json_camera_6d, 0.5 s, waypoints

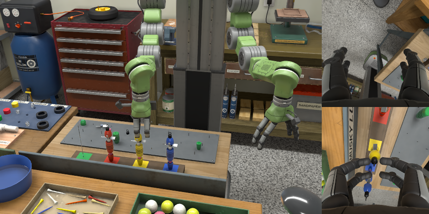R -66 98 1244, 3 87 50, 0 -50 87, 17, tips 18 -17 131, 18 17 130, -18 16 131, -18 -16 131. L 410 116 1203, 3 87 50, -95 18 -26, 126, tips 18 74 147, 18 -74 147, -18 -74 147, -18 74 147. Base. Camera 871, -2 -87 -50
{"right": {"position": [-0.066, 0.098, 1.244], "rotation": [-1.000, 0.023, 0.013, 0.000, -0.501, 0.866], "gripper": 0.017, "thumb": [0.018, -0.017, 0.131], "index": [0.018, 0.017, 0.130], "middle": [-0.018, 0.016, 0.131], "ring": [-0.018, -0.016, 0.131]}, "left": {"position": [0.410, 0.116, 1.203], "rotation": [0.312, 0.467, -0.827, -0.950, 0.180, -0.257], "gripper": 0.126, "thumb": [0.018, 0.074, 0.147], "index": [0.018, -0.074, 0.147], "middle": [-0.018, -0.074, 0.147], "ring": [-0.018, 0.074, 0.147]}, "base": [0.000, 0.000, 0.000]}

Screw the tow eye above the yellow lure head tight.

{"right": {"position": [-0.078, 0.090, 1.259], "rotation": [-0.362, 0.473, -0.803, -0.932, -0.165, 0.323], "gripper": 0.017, "thumb": [0.018, -0.017, 0.131], "index": [0.018, 0.016, 0.131], "middle": [-0.018, 0.016, 0.130], "ring": [-0.018, -0.016, 0.131]}, "left": {"position": [0.410, 0.117, 1.203], "rotation": [0.312, 0.467, -0.828, -0.950, 0.180, -0.257], "gripper": 0.126, "thumb": [0.018, 0.074, 0.147], "index": [0.018, -0.074, 0.147], "middle": [-0.018, -0.074, 0.147], "ring": [-0.018, 0.074, 0.147]}, "base": [0.000, 0.000, -0.001]}
